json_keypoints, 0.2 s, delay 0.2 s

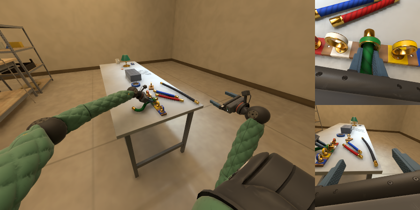R 437 -680 214, 98 -16 -7, -13 -94 30, 110. L 868 -413 46, 5 -79 -61, -98 7 -17, 23. Camera 137 -50 544, 72 -42 -56, -50 -86 0
{"right": {"points": [318.9, -660.8, 222.3, 445.6, -618.6, 193.9, 428.6, -741.3, 233.3]}, "left": {"points": [862.3, -318.5, 120.2, 846.8, -411.4, 42.8, 889.1, -414.6, 50.1]}}

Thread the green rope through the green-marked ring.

{"right": {"points": [318.8, -660.8, 222.2, 445.5, -618.6, 193.9, 428.5, -741.2, 233.4]}, "left": {"points": [862.5, -318.9, 120.1, 832.7, -410.6, 40.2, 903.6, -416.0, 52.5]}}
